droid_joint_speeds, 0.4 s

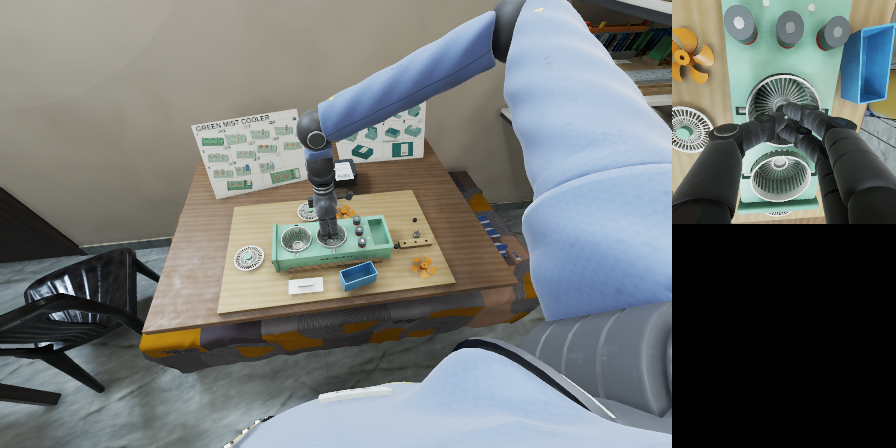R joints 103 32 -123 114 -65 4 -1, 647 -167 911, -9 -4 -99, -98 18 8, 0, tips 0 -9 175, 15 8 179, -15 3 176. Torso joints 776. Base. Head -18 50. Camera 132 -29 1588, 61 -19 -77, -30 -95 0

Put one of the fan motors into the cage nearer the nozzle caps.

[-0.01, -0.01, 0.00, -0.02, 0.00, 0.01, -0.01, 1.00, 0.000, 0.000, 0.000, 0.000, 0.000, 0.000, 0.000, 0.000, 0.000, 0.000, 0.000, 0.000, 0.000, 0.00, 0.00]
